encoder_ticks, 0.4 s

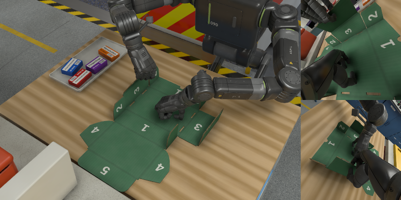R joints 98 25 -67 74 95 -94 -34, 555 -103 116, -2 -26 -96, 11 96 -26, 0, tips 17 37 106, 20 50 108, 6 45 63, -10 43 56, -22 42 51. L joints 86 27 -73 79 92 -64 -26, 578 35 -2, 1 -1 -100, -29 96 -1, 16, tips 17 -25 106, 17 -68 107, 6 -43 74, -10 -41 66, -21 -39 60. Torso joints 191. Base. Camera 1329 467 953, -58 -40 -71, -56 83 0
3168,2337,1290,2890,3134,976,1667,0,17,37,106,20,50,108,6,45,63,-10,43,56,-22,42,51,3030,2354,1212,2942,3100,1322,1747,16,17,-25,106,17,-68,107,6,-43,74,-10,-41,66,-21,-39,60,191,0,0,2048

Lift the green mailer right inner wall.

3123,2419,1354,2922,3190,1014,1613,0,21,57,92,24,32,92,6,45,63,-10,44,55,-21,42,51,3021,2354,1207,2940,3098,1325,1742,19,17,-25,108,16,-73,111,6,-44,74,-10,-40,66,-21,-39,60,190,0,0,2048
